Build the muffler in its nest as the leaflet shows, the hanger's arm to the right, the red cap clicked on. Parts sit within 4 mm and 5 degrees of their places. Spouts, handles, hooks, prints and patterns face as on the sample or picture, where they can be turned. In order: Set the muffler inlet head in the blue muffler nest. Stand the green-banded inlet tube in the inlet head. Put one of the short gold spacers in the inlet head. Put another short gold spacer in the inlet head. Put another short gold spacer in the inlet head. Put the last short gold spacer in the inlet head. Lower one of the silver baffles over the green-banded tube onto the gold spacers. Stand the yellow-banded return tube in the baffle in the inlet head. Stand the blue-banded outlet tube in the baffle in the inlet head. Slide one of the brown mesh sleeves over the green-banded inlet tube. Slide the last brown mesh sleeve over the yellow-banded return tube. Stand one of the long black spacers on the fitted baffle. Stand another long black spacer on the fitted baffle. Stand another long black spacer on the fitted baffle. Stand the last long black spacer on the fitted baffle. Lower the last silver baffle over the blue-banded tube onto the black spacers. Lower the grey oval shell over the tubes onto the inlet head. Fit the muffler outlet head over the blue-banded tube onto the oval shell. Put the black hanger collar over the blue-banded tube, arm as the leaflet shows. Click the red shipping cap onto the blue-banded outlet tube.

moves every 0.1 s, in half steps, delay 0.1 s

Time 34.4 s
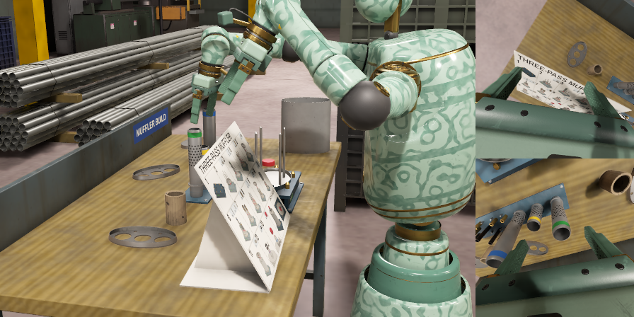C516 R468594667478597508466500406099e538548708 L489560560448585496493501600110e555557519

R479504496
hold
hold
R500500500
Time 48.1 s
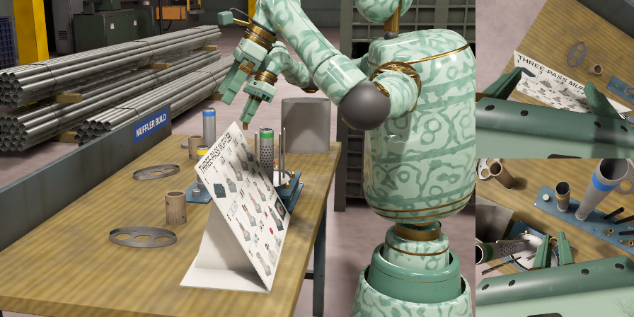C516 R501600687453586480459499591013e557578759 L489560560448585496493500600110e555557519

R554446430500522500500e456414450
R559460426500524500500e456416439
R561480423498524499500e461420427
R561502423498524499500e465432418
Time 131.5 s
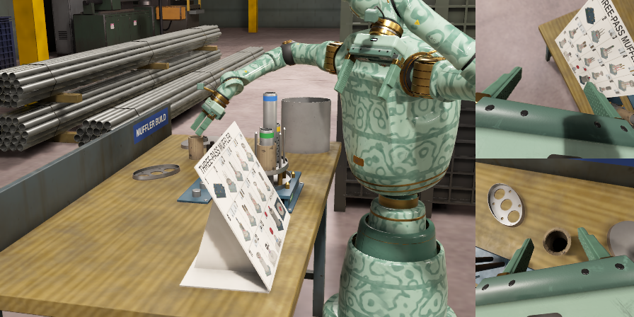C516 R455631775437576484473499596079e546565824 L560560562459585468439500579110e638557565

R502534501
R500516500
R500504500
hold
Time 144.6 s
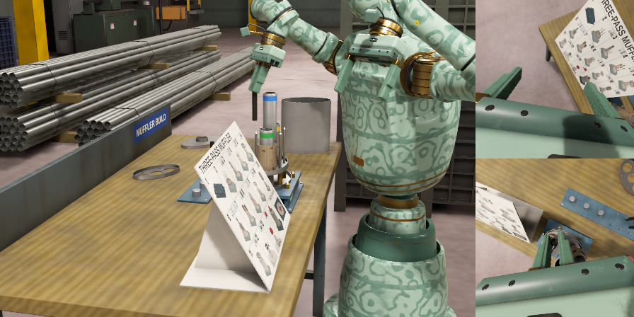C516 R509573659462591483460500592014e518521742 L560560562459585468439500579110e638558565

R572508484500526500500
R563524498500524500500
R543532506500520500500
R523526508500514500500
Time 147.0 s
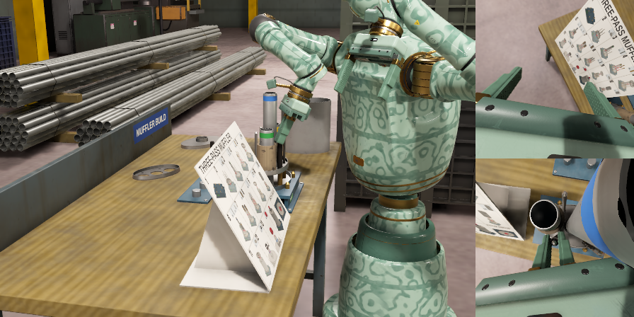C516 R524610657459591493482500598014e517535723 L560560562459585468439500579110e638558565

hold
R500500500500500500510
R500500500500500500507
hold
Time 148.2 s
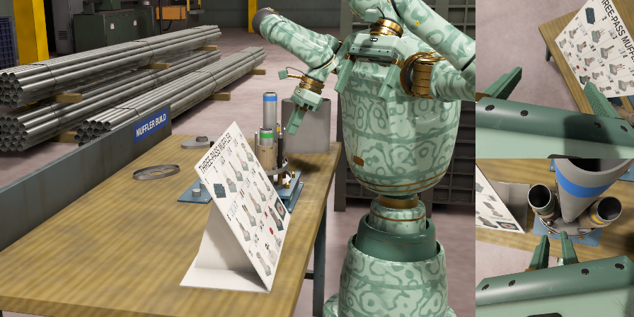C516 R533603660458591494486501599021e519531722 L560560562459585468439500579110e638558565

R484458592501556503500
R472460603500560504500
R461466606502562504500
R452476605504566505500
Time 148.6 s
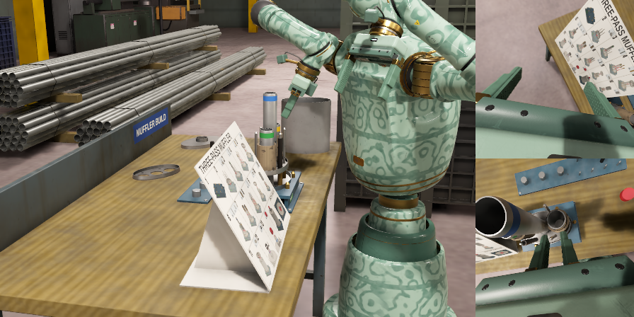C516 R529594680457590510526501596021e518524732 L560560562459585468439500579110e638558565

R439490599504568505500
R428504590505568503500
R420514580505566503500
R418518576507568504500
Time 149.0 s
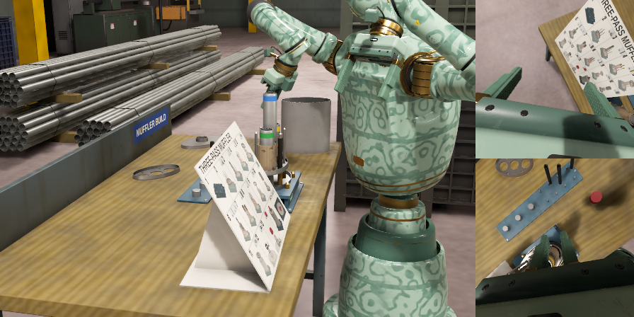C516 R515593699466589532568501573021e515523748 L560560562459585468439500579110e638558565

R420520577507570504500
R422524578505570503500
R424532575505568503500
R426538571506564502500
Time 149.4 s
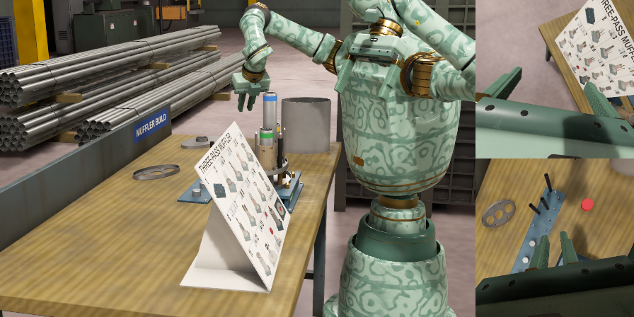C516 R499597715484587547595500531021e512528757 L560560562459585468439500579110e638558565

R425544569506560502500
R427548565504558500500
R430552562504558500500
R433554559504558500500
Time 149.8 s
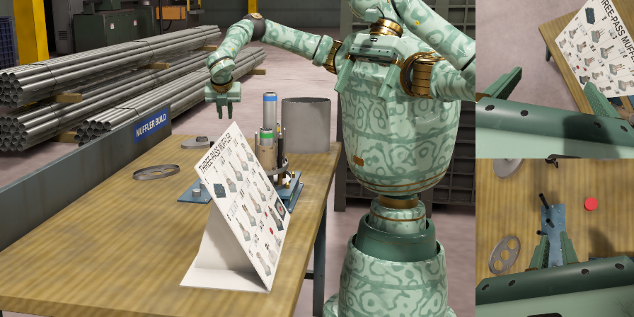C516 R483607729507585552599500486021e509536762 L560560562459585468439500579110e638558565

R450546544503548502500
R470536528502534501500
R486520515502520501500
R494508506
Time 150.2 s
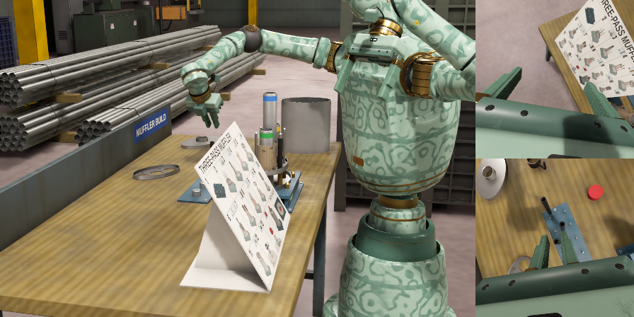C516 R474616736524584549590500456021e506546762 L560560562459585468439500579110e638558565

hold
hold
R502520501
R502540501497498501500
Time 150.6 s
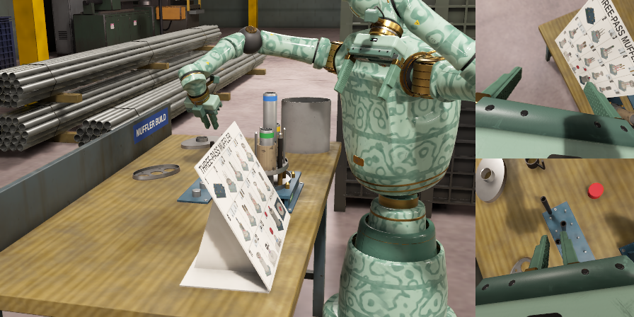C516 R474616737524584549589501455021e506547761 L560560562459585468439500579110e638558565

R502556501
R499556502
R500546500
R500532500
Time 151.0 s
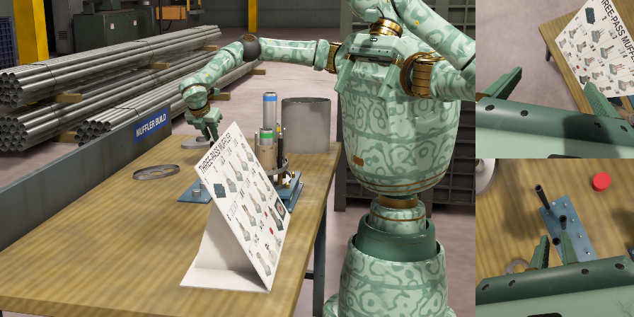C516 R473628737524584548590500456021e505554761 L560560562459585468439500579110e638558565

R502516501
R502504501
hold
hold
R500498500500500500489
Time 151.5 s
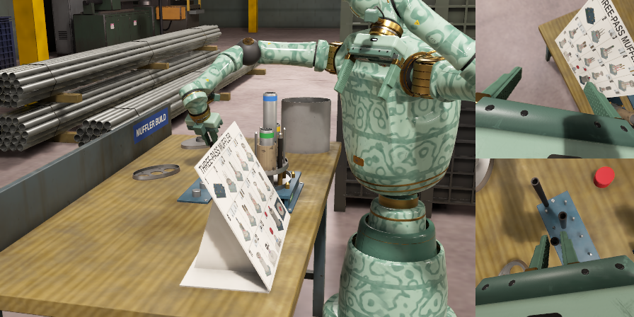C516 R474631737523584548590500456021e505557761 L560560562459585468439500579110e638558565

hold
hold
hold
R502490501
R502474501
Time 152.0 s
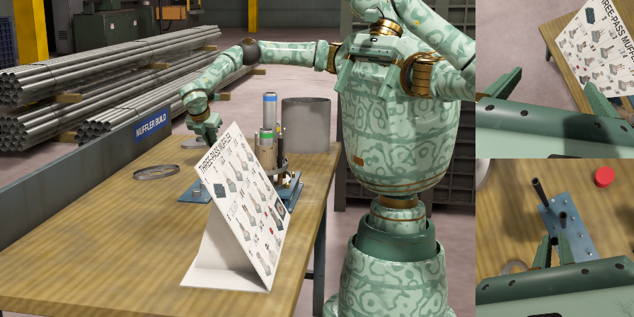C516 R473631737523584548590500456014e505557761 L560560562459585468439500579110e638558565

R503460499500498500500
R506454494500494500500
R515448484500484500500
R529438469500474500500
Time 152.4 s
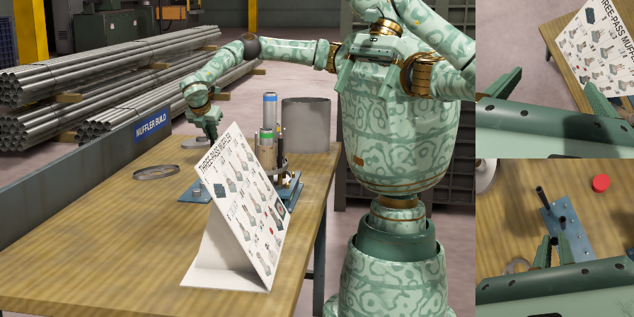C516 R474624736522585549591500458014e505552762 L560560562459585468439500579110e638558565

R540432457500466500500
R547430449501464498500
R548430448501466498500
R550430444500466500500
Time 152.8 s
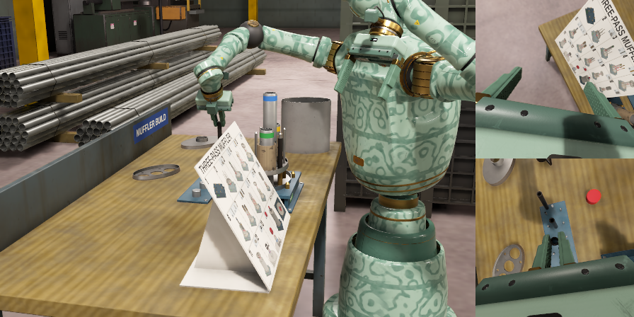C516 R481610728510584552598501479014e508541760 L560560562459585468439500579110e638558565

R552434445500464500500
R553434444501462498500
R554436442501464498500
R553438439500462500500
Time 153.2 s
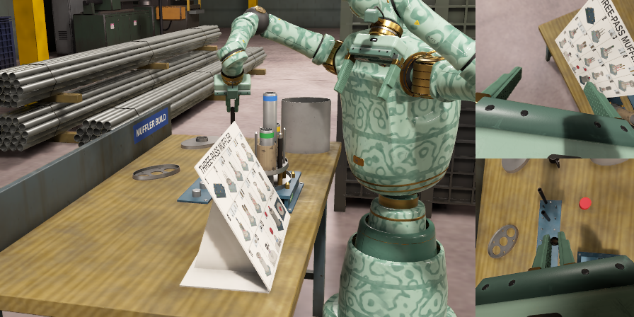C516 R492596716496584554600501506014e512530754 L560560562459585468439500579110e638558565

R554440442500460500500
R556438443500462500500
R557438441500464500500
R556440438498464499500
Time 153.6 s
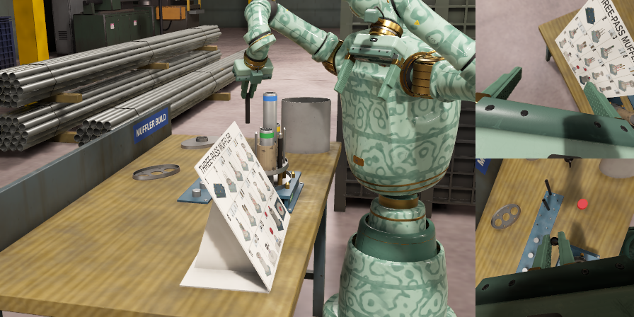C516 R504583703481584551594501534014e518519746 L560560562459585468439500579110e638558565

R558452435498464499500
R563468431500464500500
R564488427500462500500
R562506426500460500500
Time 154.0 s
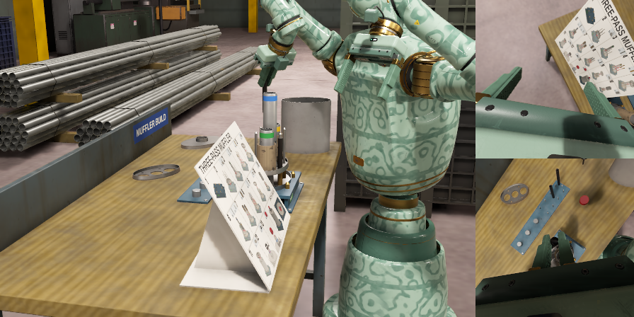C516 R517573689468584544581501558014e526512736 L560560562459585468439500579110e638558565

R550520437500464500500
R535526456498472499500
R518522476498484499500
R505512492498494499500
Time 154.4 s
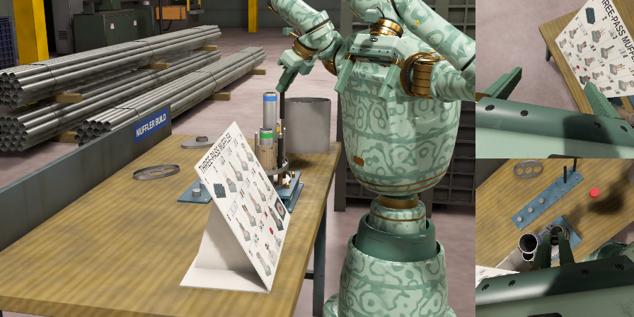C516 R528576676458584535564500577014e530513725 L560560562459585468439500579110e638558565

hold
R502498501500500500500
hold
R501504503
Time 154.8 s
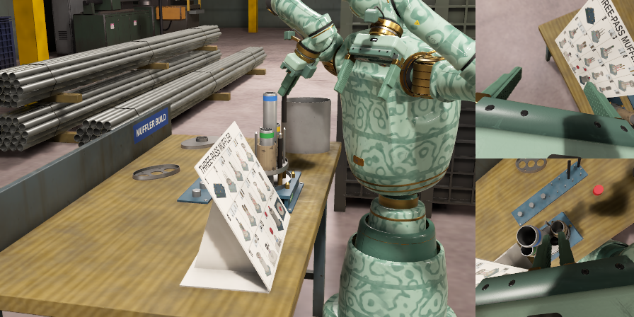C516 R528578675457584533561500579014e530514724 L560560562459585468439500579110e638558565

R501514503
R502522501
R502524501
R500526500502500501500
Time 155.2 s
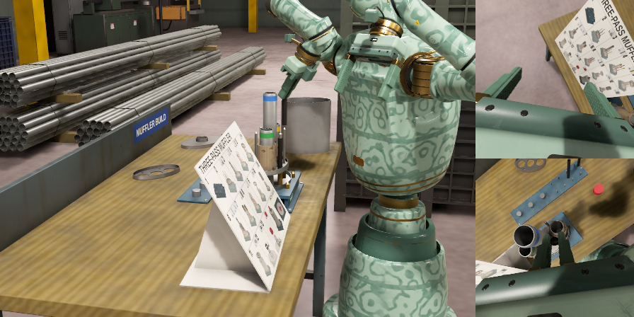C516 R529581675457584533561500579014e529516723 L560560562459585468439500579110e638558565

R500532500
R502544501501500503500
R502554501
R502562501
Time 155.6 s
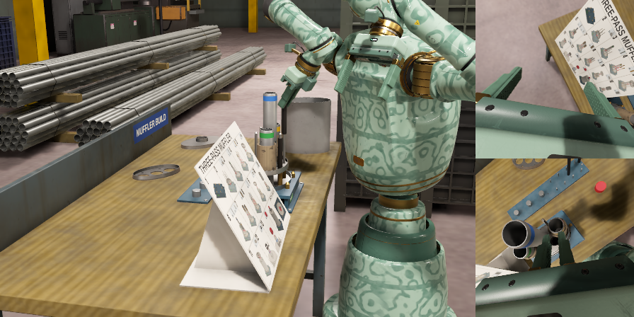C516 R528588675456583534561500579014e527520720 L560560562459585468439500579110e638558565

R502564501
R502562501
R502558501
R500544500
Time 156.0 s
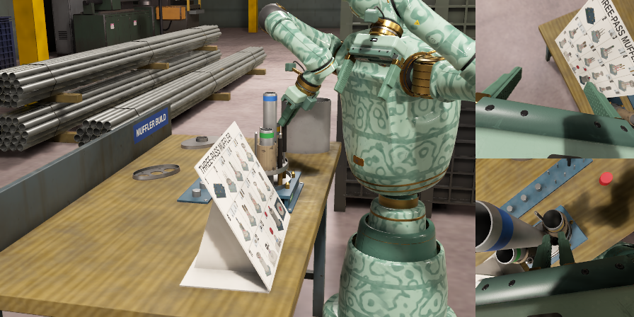C516 R528602675456583534561501579014e523529717 L560560562459585468439500579110e638558565

R498528503499500497500
R498514503
R499506502
hold
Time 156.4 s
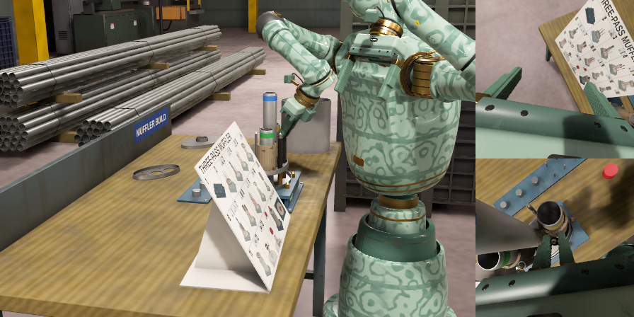C516 R528609675457584534561500579014e522533716 L560560562459585468439500579110e638558565

hold
R499500502500500500510
R499500502500500500507
hold
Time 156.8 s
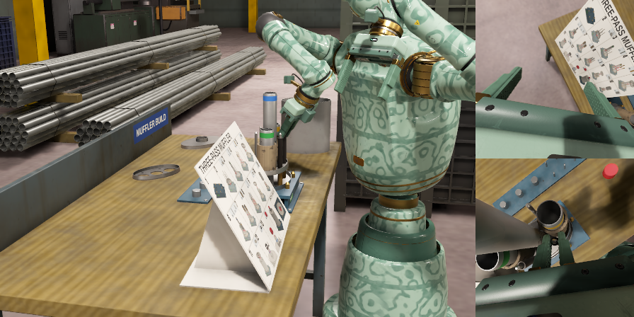C516 R528609675457584534561500579014e522534716 L560560562459585468439500579110e638558565

hold
R509494494
R522486483
R533478478498500496500
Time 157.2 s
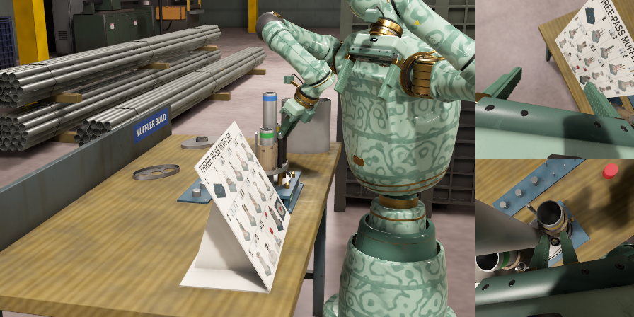C516 R528609675457584534561500579021e522534715 L560560562459585468439500579110e638558565

R537476479495498492500
R531470496486496484500
R522458521478494472500
R506454549473490461500
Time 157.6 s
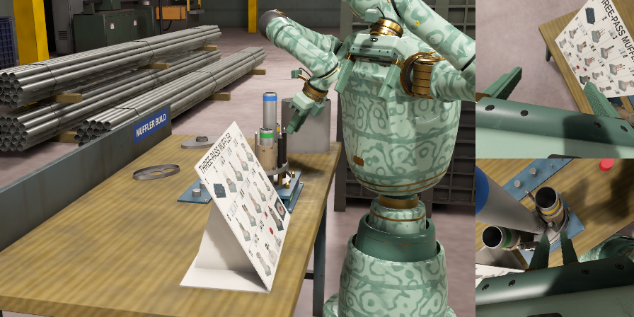C516 R535604671461587529560500580021e523532715 L560560562459585468439500579110e638558565

R489462569472484458500
R471476579476480463500
R455494581483478468500
R447506580487476473500
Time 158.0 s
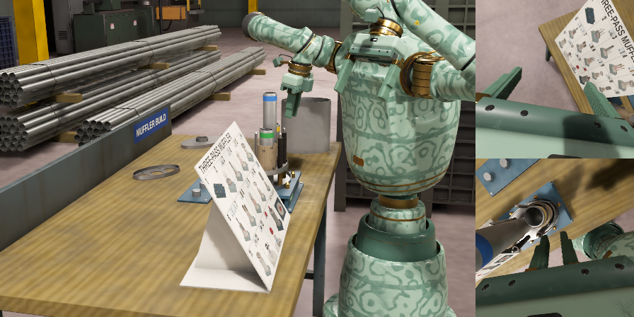C516 R533596684486599508551500586021e510535745 L560560562459585468439500579110e638558565

R440516578489476476500
R437520576491476480500
R434524574495474482500
R434526574496476483500
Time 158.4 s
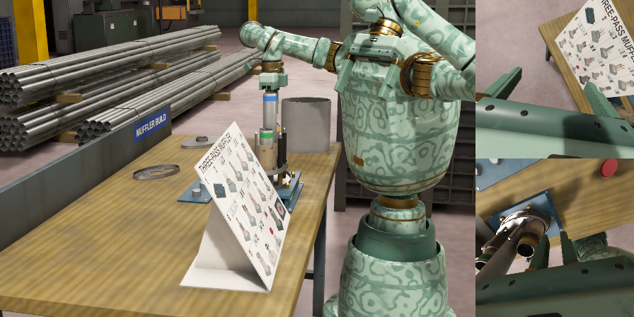C516 R521599700504600498535500594021e509544773 L560560562459585468439500579110e638558565

R432528573496478483500
R432526573496480483500
R432526573496482483500
R434528574498482485500
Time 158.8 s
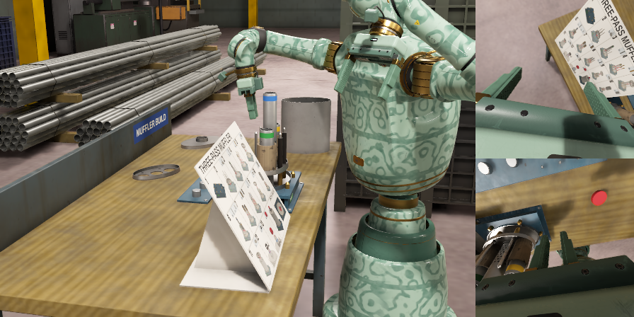C516 R506604716517598496519500598021e513549789 L560560562459585468439500579110e638558565

R434528574499482483500
R435528572499482483500
R437530569499482483500
R445530560501482484500
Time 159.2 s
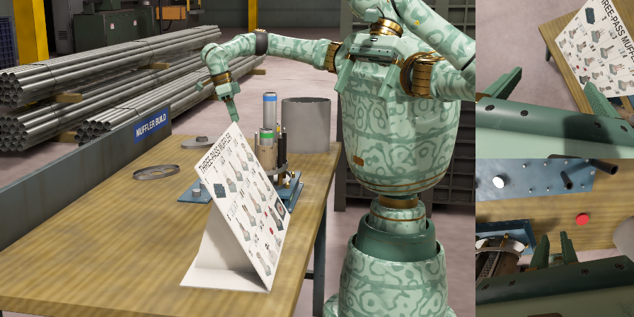C516 R492611731531595497506501600021e515552793 L560560562459585468439500579110e638558565

R460526543502484485500
R479516525502488489500
R492506509
hold
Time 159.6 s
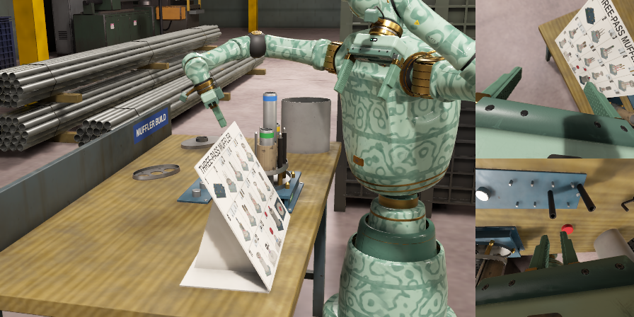C516 R483616741542591501495501600021e513553789 L560560562459585468439500579110e638558565

hold
hold
hold
R502520501
R502542501502498501500
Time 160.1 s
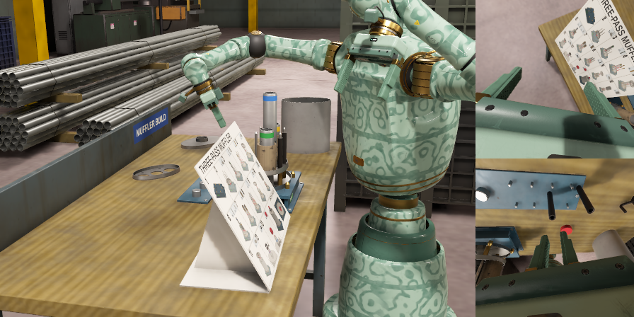C516 R483616741542591502494500600021e513553789 L560560562459585468439500579110e638558565

R502556501
R501556498
R501548498
R500532500
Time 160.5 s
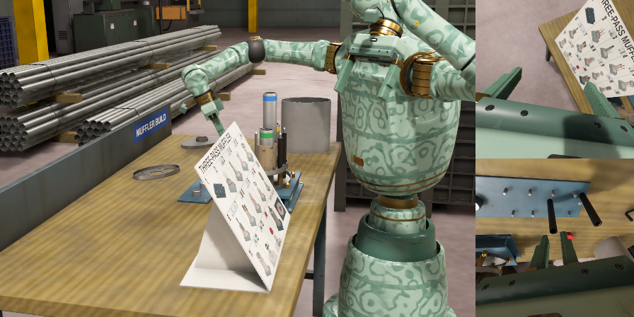C516 R483627741542591503493500600021e512558788 L560560562459585468439500579110e638558565

R502516501
hold
hold
hold
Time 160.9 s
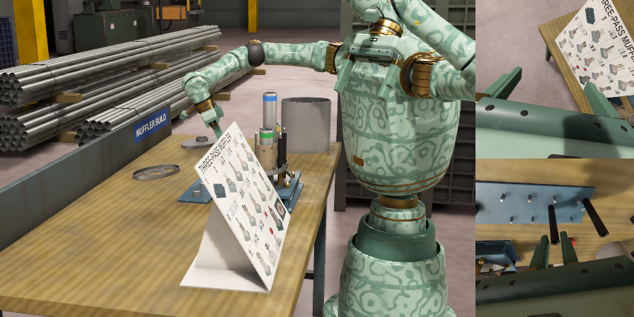C516 R483631741541591503493500600021e511561787 L560560562459585468439500579110e638558565

R500500500500500500489
hold
hold
R502498501
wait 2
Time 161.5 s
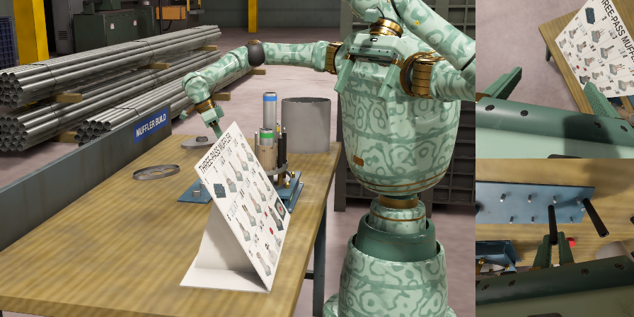C516 R483632741541591503493500600013e511561787 L560560562459585468439500579110e638558565

R500490500
R500472500
R501456498500498500500
R503444495500494500500
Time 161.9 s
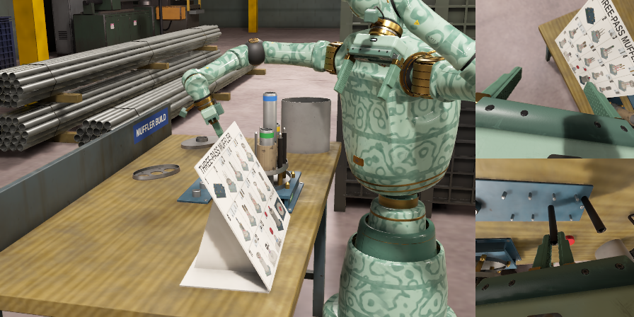C516 R483628741541591503493500600013e512560788 L560560562459585468439500579110e638558565

R512436481500490500500
R523428460501486498500
R531428441501488498500
R535436430498492499500e490462463
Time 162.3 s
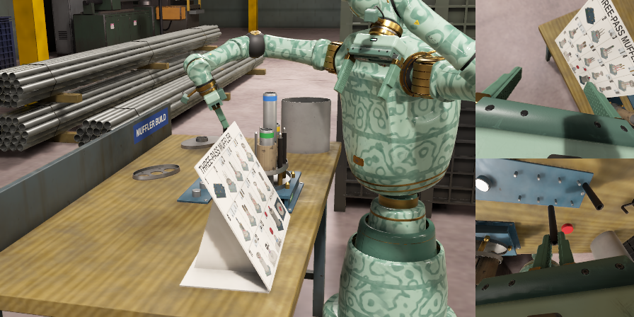C516 R486614736541591507485499599013e512553786 L560560562459585468439500579110e638558565

R537442424498494499500e492468461
R539444421500494500500
R540446419500494500500
R537446419498494499500
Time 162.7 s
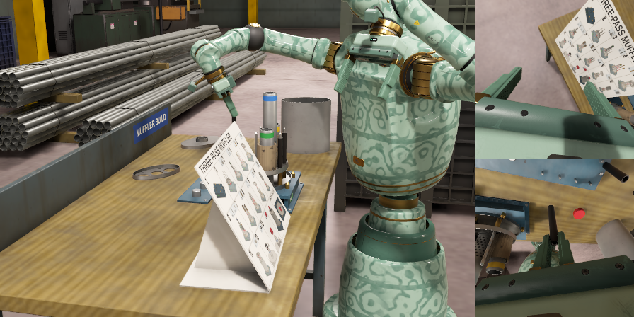C516 R494602719540591509480499598013e510546778 L560560562459585468439500579110e638558565

R539446421498494499500
R540448419500496500500
R540448419500496500500
R538448418498496499500
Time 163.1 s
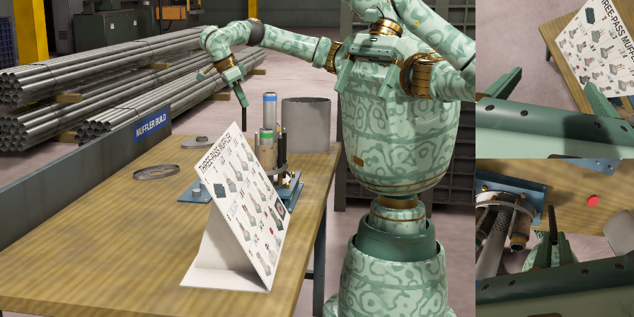C516 R503591701540591510477499597013e508541765 L560560562459585468439500579110e638558565

R537450419498496499500
R539450421500494500500
R534460432499494502500
R527476446
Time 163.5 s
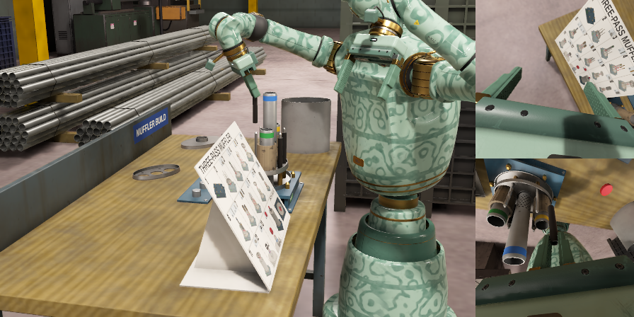C516 R511580684540591512473499596013e510535749 L560560562459585468439500579110e638558565

R516490468
hold
hold
R502498501500498500500
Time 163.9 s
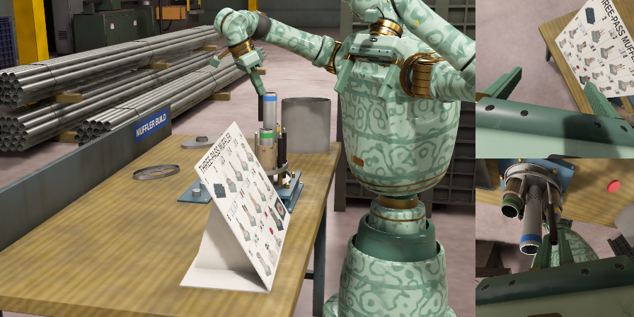C516 R513578678540591512472500596013e511534742 L560560562459585468439500579110e638558565

R502498501
hold
R499504502
R500514500
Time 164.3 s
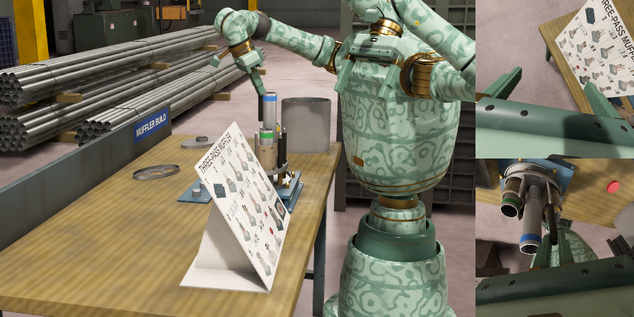C516 R514578678539591512471500596013e511534742 L560560562459585468439500579110e638558565

R502522501
R502524501
R501524503
R499530502498500499500
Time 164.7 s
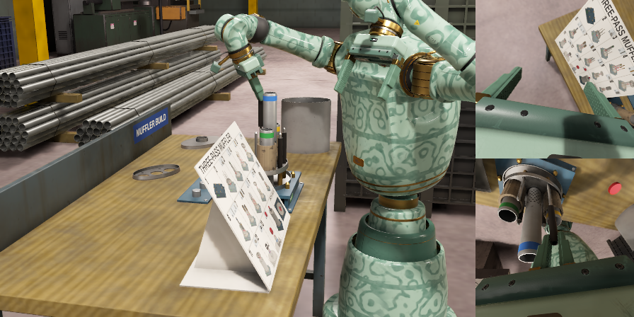C516 R514583678539591512471500596013e510536742 L560560562459585468439500579110e638558565

R500542500
R500554500499500497500
R502562501
R502564501
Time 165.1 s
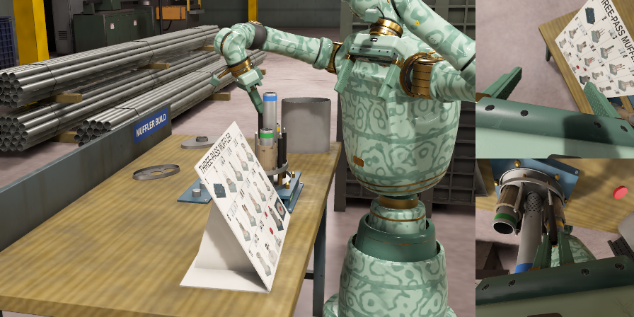C516 R513593678541590512471501596013e508542743 L560560562459585468439500579110e638558565

R502562501
R500558500
R500546500499500502500
R502532501501500503500
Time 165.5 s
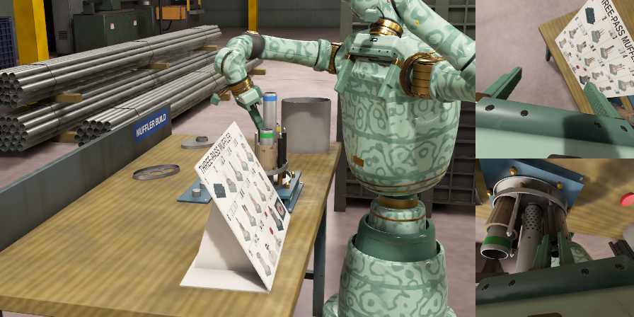C516 R513606678541590512471501596013e506550743 L560560562459585468439500579110e638558565

R501516503502500504500
R500506500
R500500500
hold
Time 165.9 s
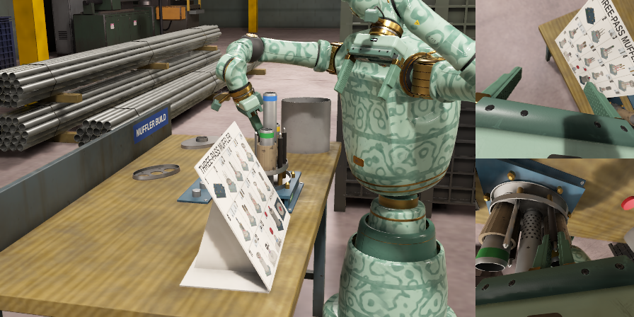C516 R513610678539591513471499596013e506552742 L560560562459585468439500579110e638558565

hold
R502500501500500500510
R502500501500500500507
hold
hold
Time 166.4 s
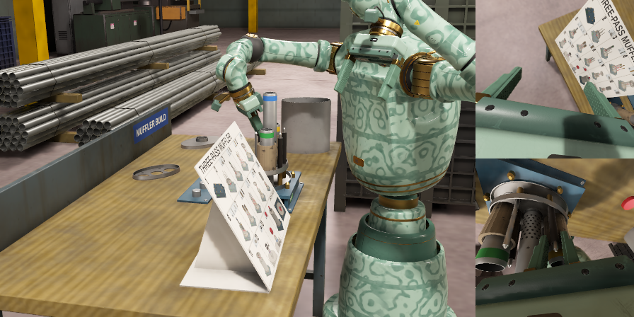C516 R513610678539591512471500596020e506552743 L560560562459585468439500579110e638558565

R492492497
R478482493
R467478493499500502500
R463476498498498506500
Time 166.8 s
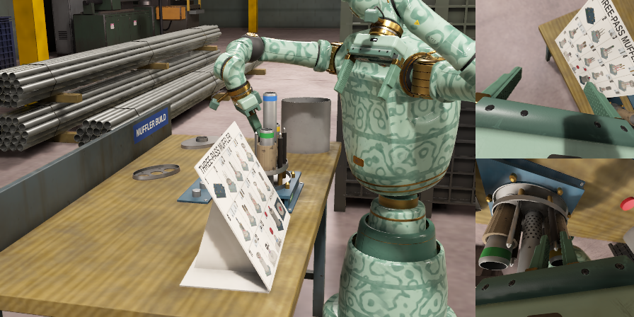C516 R511608678539591512471499596020e506551741 L560560562459585468439500579110e638558565

R464482520496496514500
R466490549493492522500
R466496578490490527500
R468500591489490528500
